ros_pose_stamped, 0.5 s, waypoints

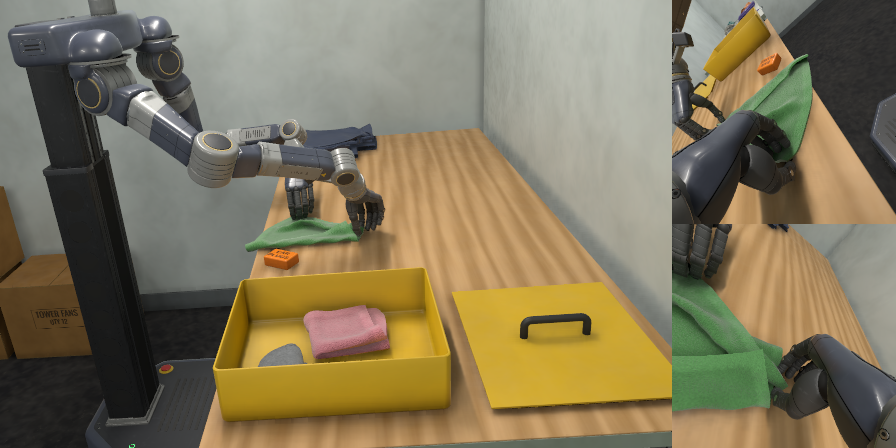R 608 -85 25, 1 4 -100, 38 93 4, 21, tips 15 31 123, 21 66 125, 4 68 125, -13 66 122, -28 68 109. L 426 90 14, 0 -6 -100, -8 99 -6, 22, tips 16 -33 122, 21 -70 124, 4 -71 124, -12 -70 121, -28 -72 109. Base. Camera 609 -1552 639, -4 93 -38, 100 1 -8
right_pose: {position: {x: 0.6083, y: -0.0846, z: 0.0255}, orientation: {x: 0.193, y: 0.981, z: 0.019, w: 0.003}}
right_gripper: {position: 0.0214}
right_thumb: {thumb_x: 0.0154, thumb_y: 0.0306, thumb_z: 0.1229}
right_index: {index_x: 0.0212, index_y: 0.0665, index_z: 0.1248}
right_middle: {middle_x: 0.0041, middle_y: 0.0675, middle_z: 0.1249}
right_ring: {ring_x: -0.0126, ring_y: 0.0659, ring_z: 0.1219}
right_little: {little_x: -0.0279, little_y: 0.0680, little_z: 0.1090}
left_pose: {position: {x: 0.4265, y: 0.0902, z: 0.0144}, orientation: {x: -0.041, y: 0.999, z: -0.030, w: 0.001}}
left_gripper: {position: 0.0218}
left_thumb: {thumb_x: 0.0157, thumb_y: -0.0334, thumb_z: 0.1221}
left_index: {index_x: 0.0212, index_y: -0.0696, index_z: 0.1244}
left_middle: {middle_x: 0.0037, middle_y: -0.0708, middle_z: 0.1243}
left_ring: {ring_x: -0.0124, ring_y: -0.0701, ring_z: 0.1213}
left_little: {little_x: -0.0279, little_y: -0.0722, little_z: 0.1093}
base: {forward: 0.0000, left: 0.0000, turn_left: 0.000}

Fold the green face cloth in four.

right_pose: {position: {x: 0.6080, y: -0.0848, z: 0.0260}, orientation: {x: 0.193, y: 0.981, z: 0.024, w: 0.006}}
right_gripper: {position: 0.0002}
right_thumb: {thumb_x: 0.0166, thumb_y: 0.0471, thumb_z: 0.1188}
right_index: {index_x: 0.0204, index_y: 0.0556, index_z: 0.1224}
right_middle: {middle_x: 0.0041, middle_y: 0.0598, middle_z: 0.1231}
right_ring: {ring_x: -0.0126, ring_y: 0.0589, ring_z: 0.1219}
right_little: {little_x: -0.0280, little_y: 0.0609, little_z: 0.1090}
left_pose: {position: {x: 0.4264, y: 0.0858, z: 0.0126}, orientation: {x: -0.040, y: 0.998, z: -0.040, w: 0.000}}
left_gripper: {position: 0.0001}
left_thumb: {thumb_x: 0.0163, thumb_y: -0.0457, thumb_z: 0.1194}
left_index: {index_x: 0.0209, index_y: -0.0589, index_z: 0.1230}
left_middle: {middle_x: 0.0047, middle_y: -0.0624, middle_z: 0.1239}
left_ring: {ring_x: -0.0123, ring_y: -0.0626, ring_z: 0.1213}
left_little: {little_x: -0.0280, little_y: -0.0646, little_z: 0.1093}
